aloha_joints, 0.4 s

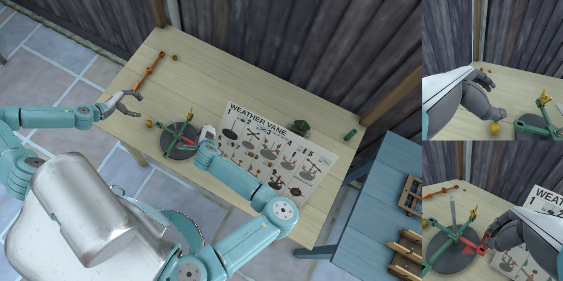R joints 73 31 -93 112 32 -61 99, 452 -6 153, -4 38 -92, 100 5 -3, 1, tips 16 38 124, 24 55 125, 7 53 125. L joints 35 77 -69 122 -9 -31 147, 451 271 152, 38 -66 -65, -87 -50 0, 56, tips 15 -11 124, 21 -82 126, 4 -83 125. Torso joints 415. Base. Camera 116 -272 1266, 30 19 -94, 51 -86 -1
[0.608, 1.344, -1.201, 2.127, -0.150, -0.535, 2.557, 0.59, 0.015, -0.011, 0.124, 0.021, -0.082, 0.126, 0.004, -0.083, 0.125, 1.275, 0.542, -1.628, 1.960, 0.566, -1.068, 1.730, 0.01, 0.016, 0.038, 0.124, 0.024, 0.055, 0.125, 0.007, 0.053, 0.125, 0.415, 0.000, 0.000, 0.000]

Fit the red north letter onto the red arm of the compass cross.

[0.602, 1.346, -1.200, 2.127, -0.160, -0.532, 2.565, 0.59, 0.015, -0.011, 0.125, 0.021, -0.083, 0.125, 0.004, -0.083, 0.125, 1.268, 0.513, -1.649, 1.928, 0.541, -1.052, 1.750, 0.00, 0.016, 0.050, 0.119, 0.023, 0.049, 0.123, 0.006, 0.046, 0.122, 0.416, 0.000, 0.000, 0.000]
